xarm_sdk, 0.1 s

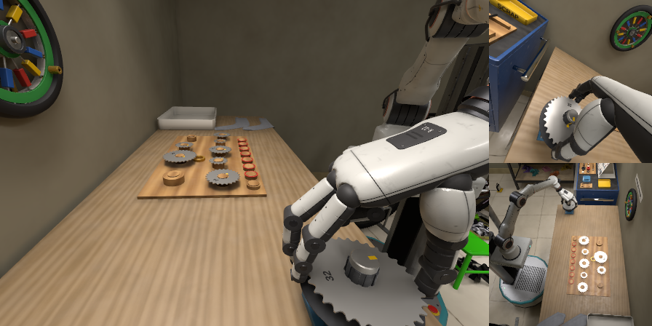R 469 611 100, 1 0 -100, 99 -15 1, 125, tips 21 -6 176, 34 140 178, 8 140 178, -15 61 80, -31 59 72. Base. Camera 611 808 319, 1 -92 -39, -100 -3 3
arm.set_servo_cartesian([468.8, 611.0, 100.3, 179.4, 0.1, 81.5])
arm.set_gripper_position(777)
arm.move_thumb(21.2, -6.2, 176.1)
arm.move_index(33.6, 139.7, 178.4)
arm.move_middle(8.4, 139.5, 177.9)
arm.move_ring(-14.6, 60.9, 79.7)
arm.move_little(-31.1, 59.3, 72.4)
base.move(0.0, 0.0, 0.0)

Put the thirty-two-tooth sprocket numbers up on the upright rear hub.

arm.set_servo_cartesian([468.6, 611.6, 94.1, 179.3, 0.1, 81.6])
arm.set_gripper_position(789)
arm.move_thumb(21.2, -6.7, 176.3)
arm.move_index(33.6, 141.7, 178.4)
arm.move_middle(8.3, 140.4, 177.9)
arm.move_ring(-15.0, 61.3, 79.3)
arm.move_little(-30.4, 59.3, 72.4)
